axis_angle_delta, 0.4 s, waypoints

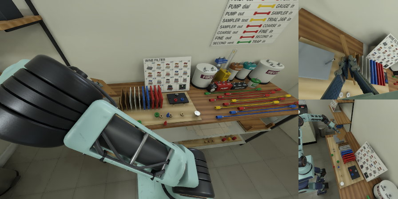R 532 372 240, 65 -35 -67, 31 -69 66, 4. Base. Camera -1 124 638, 68 -9 -73, -14 -99 0

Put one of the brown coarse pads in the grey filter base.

position: -1.9 4.7 -1.4; rotation: -0.59 -0.55 0.58 33.1; gripper: 0.0
base: 0.0 0.0 0.0
